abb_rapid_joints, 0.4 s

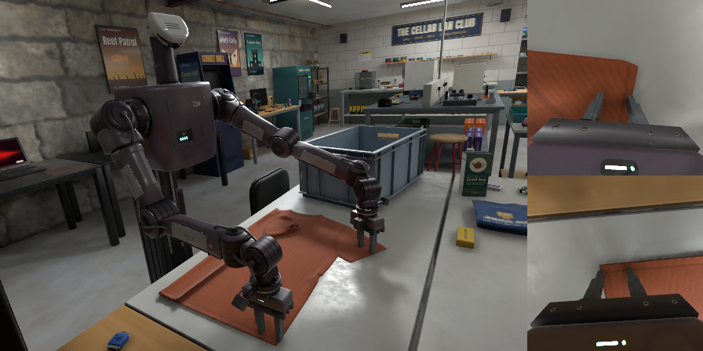R joints 22 0 2 69 0 -91 -94, 566 -238 15, 0 1 -100, -100 -3 0, 39. L joints 57 8 -16 17 -45 -65 -75, 649 236 15, 1 0 -100, 87 -49 0, 42. Torso joints 735. Base. Camera 927 -718 589, -56 78 -30, 82 56 -8
T_ROB_R: MoveAbsJ [22.1,0.4,1.7,69.5,0.3,-91.3,-93.8], vmax, fine, tool0;
T_ROB_R: g_MoveTo 39.4;
T_ROB_L: MoveAbsJ [56.6,8.1,-15.8,17.1,-45.2,-64.9,-74.7], vmax, fine, tool0;
T_ROB_L: g_MoveTo 42.0;
Set_torso [735.3];
Set_base [0.0,0.0,0.0];

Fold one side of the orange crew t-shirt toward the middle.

T_ROB_R: MoveAbsJ [22.2,0.4,1.7,69.1,0.3,-91.1,-93.7], vmax, fine, tool0;
T_ROB_R: g_MoveTo 31.4;
T_ROB_L: MoveAbsJ [56.8,7.9,-15.8,16.3,-44.3,-64.6,-75.7], vmax, fine, tool0;
T_ROB_L: g_MoveTo 33.2;
Set_base [0.1,0.0,0.0];
